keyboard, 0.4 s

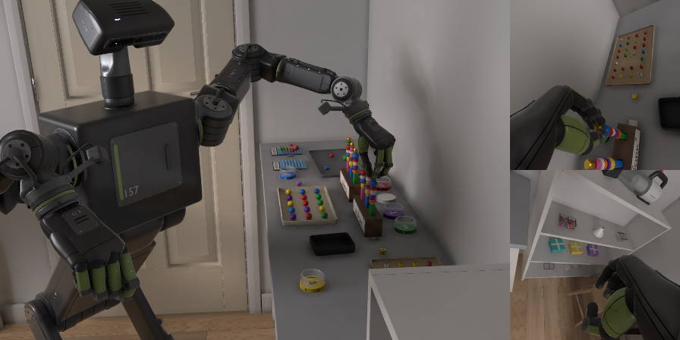R -218 420 675, 1 100 0, 82 -1 -57, 13, tips 17 27 106, 18 67 107, 7 44 74, -10 40 66, -21 39 60. L 279 495 1339, 0 100 0, -65 0 76, 5, tips 15 -37 124, 24 -56 126, 6 -57 125, -10 -41 56, -22 -42 52. Base. Camera 660, -1 34 94, 100 4 0

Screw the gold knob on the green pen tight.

L> e40 x5 ring 0 -2 -1
